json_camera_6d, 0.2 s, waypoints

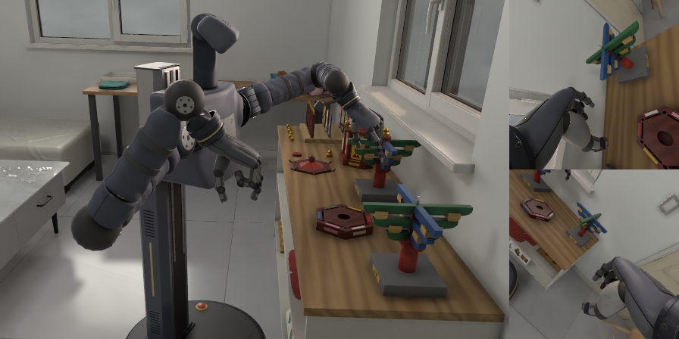R -30 50 900, -3 94 34, 98 -5 21, 29, tips 15 16 125, 15 77 126, 7 43 74, -10 40 66, -22 39 59. L 346 -66 1367, 26 81 52, -61 -29 74, 44, tips 15 -6 125, 15 -87 125, 6 -43 74, -10 -40 66, -21 -39 59. Base. Camera 694, 3 -94 -35
{"right": {"position": [-0.030, 0.050, 0.900], "rotation": [-0.213, -0.342, 0.915, 0.977, -0.048, 0.209], "gripper": 0.029, "thumb": [0.015, 0.016, 0.125], "index": [0.015, 0.077, 0.126], "middle": [0.007, 0.043, 0.074], "ring": [-0.010, 0.040, 0.066], "little": [-0.022, 0.039, 0.059]}, "left": {"position": [0.346, -0.066, 1.367], "rotation": [-0.753, 0.507, -0.419, -0.606, -0.287, 0.742], "gripper": 0.044, "thumb": [0.015, -0.006, 0.125], "index": [0.015, -0.087, 0.125], "middle": [0.006, -0.043, 0.074], "ring": [-0.010, -0.040, 0.066], "little": [-0.021, -0.039, 0.059]}, "base": [0.000, 0.000, 0.000]}

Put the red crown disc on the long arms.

{"right": {"position": [-0.030, 0.050, 0.900], "rotation": [-0.212, -0.341, 0.916, 0.977, -0.048, 0.209], "gripper": 0.029, "thumb": [0.015, 0.016, 0.125], "index": [0.015, 0.077, 0.126], "middle": [0.007, 0.043, 0.074], "ring": [-0.010, 0.040, 0.066], "little": [-0.021, 0.040, 0.059]}, "left": {"position": [0.337, -0.088, 1.416], "rotation": [-0.674, 0.522, -0.522, -0.711, -0.268, 0.650], "gripper": 0.044, "thumb": [0.015, -0.006, 0.125], "index": [0.015, -0.087, 0.126], "middle": [0.006, -0.043, 0.074], "ring": [-0.010, -0.040, 0.065], "little": [-0.021, -0.039, 0.059]}, "base": [0.000, 0.000, 0.000]}
